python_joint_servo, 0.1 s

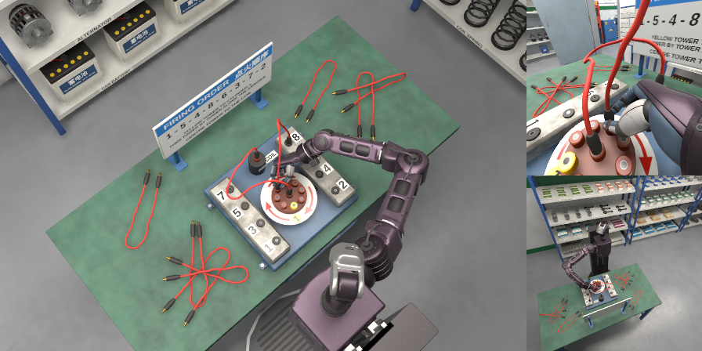R joints 57 72 -72 101 129 -46 -12, 435 -189 127, -34 60 -72, 87 50 0, 3, tips 12 28 105, 13 50 106, 6 38 53, -9 36 47, -18 35 42. Torso joints 653. Base. Camera 6 274 1744, 28 -26 -93, -66 -75 1
arm.servo_j([1.000, 1.250, -1.261, 1.760, 2.254, -0.804, -0.209])
arm.gripper.move(0.003)
arm.move_thumb(0.012, 0.028, 0.105)
arm.move_index(0.013, 0.050, 0.106)
arm.move_middle(0.006, 0.038, 0.053)
arm.move_ring(-0.009, 0.036, 0.047)
arm.move_little(-0.018, 0.035, 0.042)
torso.move(0.653)
base.move(0.000, 0.000, 0.000)

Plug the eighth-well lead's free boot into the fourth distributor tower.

arm.servo_j([1.002, 1.251, -1.260, 1.761, 2.255, -0.806, -0.208])
arm.gripper.move(0.000)
arm.move_thumb(0.014, 0.040, 0.100)
arm.move_index(0.015, 0.039, 0.101)
arm.move_ring(-0.009, 0.035, 0.047)
